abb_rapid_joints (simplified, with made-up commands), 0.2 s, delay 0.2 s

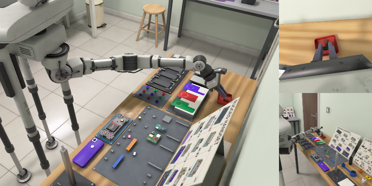R joints -52 80 68 48 109 54 5, 994 353 42, 71 5 -70, 7 -100 0, 19. Torso joints 491. Base. Camera 918 -726 870, -26 71 -65, 93 37 3
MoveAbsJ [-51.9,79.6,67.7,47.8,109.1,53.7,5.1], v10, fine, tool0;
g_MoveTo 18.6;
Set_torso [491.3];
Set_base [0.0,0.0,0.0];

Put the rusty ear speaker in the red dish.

MoveAbsJ [-51.8,78.8,68.2,47.4,109.3,53.2,5.4], v80, fine, tool0;
g_MoveTo 0.0;
Set_base [-0.2,-0.2,0.0];
